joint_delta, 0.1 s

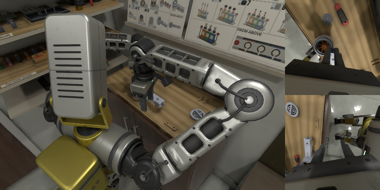R joints 139 33 -87 118 -40 96 -11, 241 -83 251, 0 0 -100, -99 -16 0, 52. L joints 132 22 -118 92 117 -82 93, 469 107 166, 15 10 -98, 56 -83 1, 13. Torso joints 266. Base. Camera -110 -346 683, 58 47 -67, 56 -82 -9

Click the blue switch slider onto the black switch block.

R500499500500500500500500 L534484498554540494696495 B500500500
